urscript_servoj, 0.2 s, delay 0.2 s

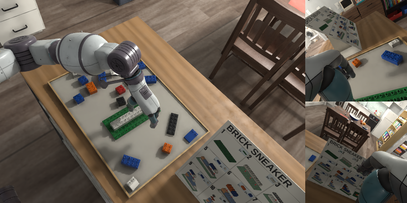R joints 121 67 -38 104 -102 105 -152, 671 -452 365, 0 0 -100, 100 0 0, 119, tips 21 -14 152, 30 130 154, 6 130 155. L joints 107 28 -57 95 83 -79 -13, 771 -32 79, -1 0 -100, -30 95 1, 58, tips 21 -3 153, 21 -107 155, 9 -54 92. Torso joints 286. Base. Camera 505 -319 848, 37 36 -85, 82 -56 12
servoj([2.1137, 1.1729, -0.6680, 1.8137, -1.7818, 1.8353, -2.6523]) # right
rq_move(0) # right
set_thumb([0.021, -0.014, 0.152]) # right
set_index([0.030, 0.130, 0.154]) # right
set_middle([0.006, 0.130, 0.155]) # right
servoj([1.8635, 0.4943, -0.9904, 1.6622, 1.4428, -1.3732, -0.2214]) # left
rq_move(131) # left
set_thumb([0.021, -0.003, 0.153]) # left
set_index([0.021, -0.107, 0.155]) # left
set_middle([0.009, -0.054, 0.092]) # left
set_torso([0.286])
set_base([0.000, 0.000, 0.0000])

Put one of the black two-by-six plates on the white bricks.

servoj([1.8919, 0.4210, -1.0277, 1.5409, 1.3177, -1.3194, -0.0922]) # left
rq_move(171) # left
set_thumb([0.022, -0.015, 0.148]) # left
set_index([0.025, -0.092, 0.136]) # left
